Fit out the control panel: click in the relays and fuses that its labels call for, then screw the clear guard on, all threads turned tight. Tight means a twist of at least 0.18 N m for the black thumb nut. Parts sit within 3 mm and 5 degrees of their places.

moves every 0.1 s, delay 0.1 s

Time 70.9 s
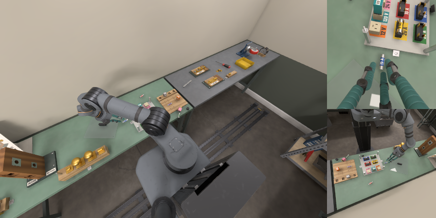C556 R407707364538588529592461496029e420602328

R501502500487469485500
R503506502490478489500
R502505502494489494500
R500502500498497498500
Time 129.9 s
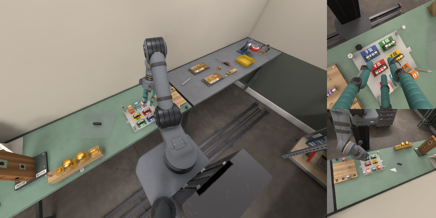C556 R466677380485592464438463431045e487566367

R510505489506480489500
R510505489506480490500
R510505489507479491500
R510505489507478492500
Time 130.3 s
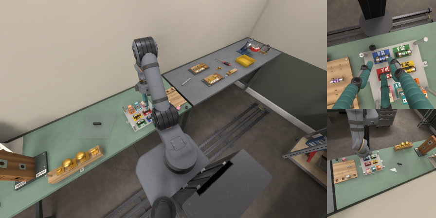C556 R470679375511595472456479413045e477563361

R510505488508476494500
R511505488508475495500
R511505487508474496500
R510506487507473498500
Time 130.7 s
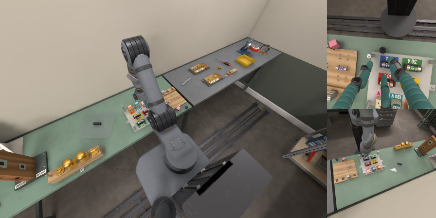C556 R475681370527596491489494401045e470559352

R509506487506473500500
R509505488505474501500
R507504490502479501500e506498493
R505504493501486501500e513501493
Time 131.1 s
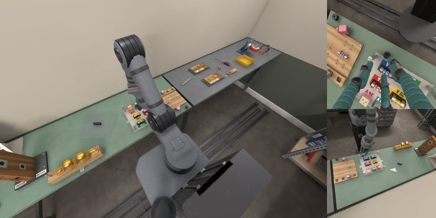C556 R479684365527596512530504405045e467556346

R506504495500489501500e514502494
R504503494500490502500
R502502494500490502500
R502502495500491501500
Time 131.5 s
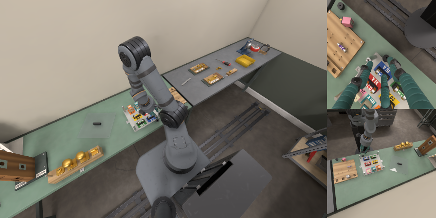C556 R480685361522596518547505412045e472556342

R503502496500491501500
R505505495499487502500
R507511491497479503500
R508516490497477504500
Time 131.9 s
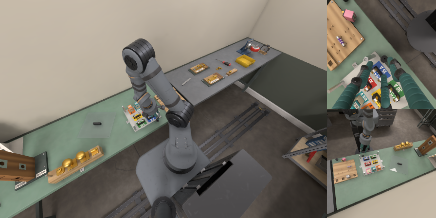C556 R482687359517596521561506421045e477557339

R506521494498486503500
R503522500499495501500
R500513502
hold
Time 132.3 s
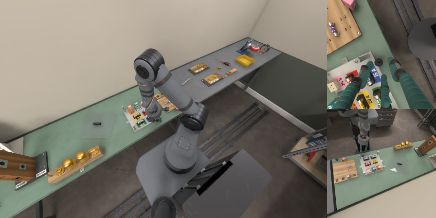C556 R484695357509597521577507436045e484565338

R500499500
hold
hold
hold
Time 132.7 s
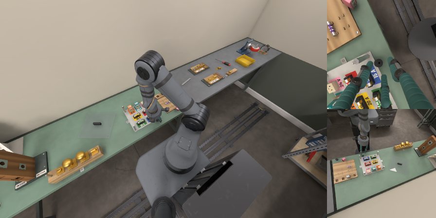C556 R484696357509597521577507437045e484566338

hold
R500500501
hold
hold
